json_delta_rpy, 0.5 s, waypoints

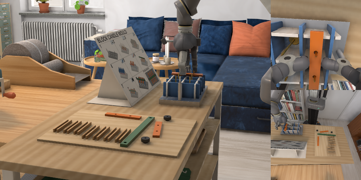R 541 -260 870, -1 -1 -100, 16 -99 1, 21, tips 0 -24 158, 30 95 176, 0 20 160, -30 96 175. Camera -26 1428 1264, 41 -87 -26, -90 -43 -1

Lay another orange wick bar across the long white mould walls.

{"arm": {"position": {"x": 0.4, "y": 2.2, "z": 22.3}, "grip": 0.14, "thumb": {"thumb_x": 0.0, "thumb_y": 0.4, "thumb_z": -0.2}, "index": {"index_x": 0.0, "index_y": 28.7, "index_z": -18.3}, "middle": {"middle_x": 0.0, "middle_y": 1.0, "middle_z": 0.0}, "ring": {"ring_x": 0.0, "ring_y": 28.2, "ring_z": -18.1}}}
